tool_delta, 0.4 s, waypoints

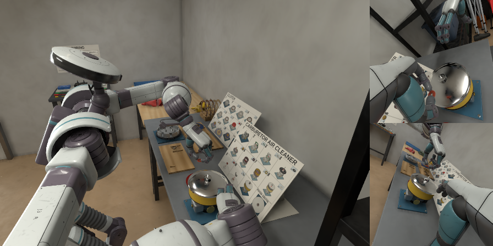R 115 594 503, 2 97 25, 13 -25 96, 119, tips 21 -39 134, 30 155 135, 6 155 137. L 62 560 801, 9 100 5, -81 4 59, 4, tips 24 -40 133, 27 -74 135, 9 -55 81. Base. Camera 774, 0 43 90, 100 1 0

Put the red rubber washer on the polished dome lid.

R501500500500500499500t500499499i501500501m500500500 L528453506501499499496t500497499i501504498m500501501 B499500500
